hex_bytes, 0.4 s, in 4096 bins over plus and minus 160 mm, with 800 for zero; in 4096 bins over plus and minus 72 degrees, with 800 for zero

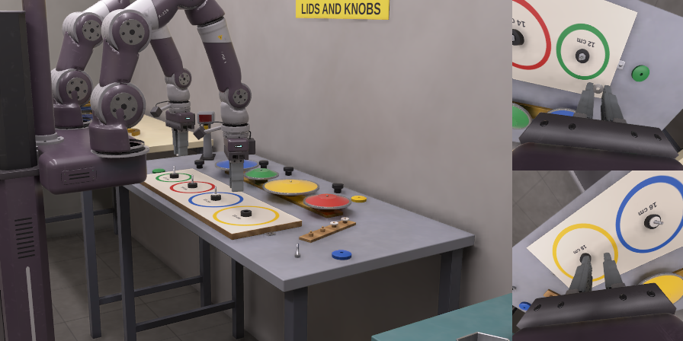R -51 427 1610, 0 100 1, -16 -1 99, 24. L -233 428 2021, 0 100 1, -57 0 82, 18. Base. Camera 512, 0 24 97, 100 1 0

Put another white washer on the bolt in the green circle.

68D387805800800800BE289B75E7FF800800800DC3800800800
